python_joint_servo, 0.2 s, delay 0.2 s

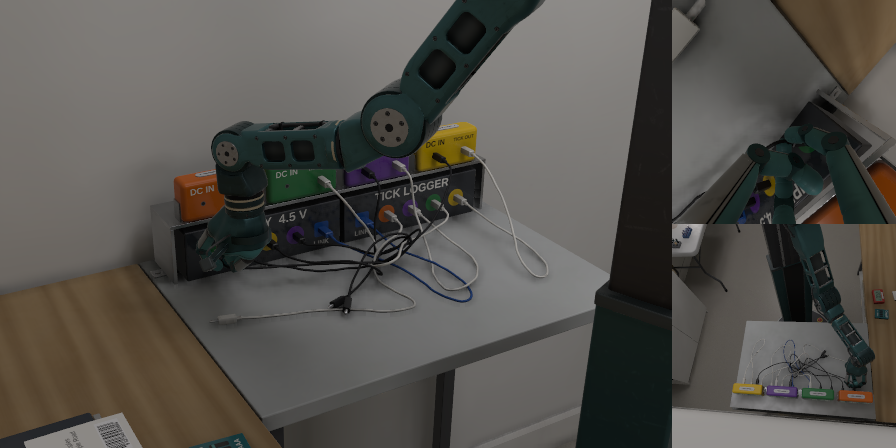R joints -14 27 53 2 -84 31, 571 84 860, 55 -18 -82, 78 -23 57, 15, tips 0 29 106, 9 5 150, -7 4 149. Torso joints 826. Base. Camera -411 1004 1563, 57 -70 -43, -77 -63 0
arm.servo_j([-0.252, 0.464, 0.925, 0.036, -1.469, 0.546])
arm.gripper.move(0.015)
arm.move_thumb(0.000, 0.029, 0.106)
arm.move_index(0.009, 0.005, 0.150)
arm.move_middle(-0.007, 0.004, 0.149)
torso.move(0.826)
base.move(0.000, 0.000, 0.000)

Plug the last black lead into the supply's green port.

arm.servo_j([-0.231, 0.534, 0.805, 0.035, -1.412, 0.521])
arm.gripper.move(0.019)
arm.move_thumb(0.000, 0.029, 0.105)
arm.move_index(-0.011, -0.006, 0.136)
arm.move_middle(0.011, -0.006, 0.137)
